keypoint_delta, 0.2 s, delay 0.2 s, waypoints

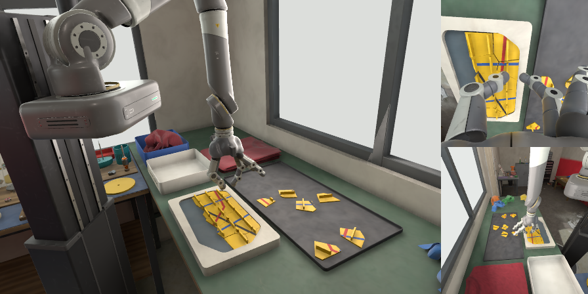R -12 468 857, 0 100 -1, 91 1 42, 20, tips 0 -23 176, 30 122 159, 0 20 178, -30 124 157. Base. Camera 560, -3 36 93, 100 8 0

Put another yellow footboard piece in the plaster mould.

R550500500496500498504500502t500499500i500502499m500500500r500500500 B500500500
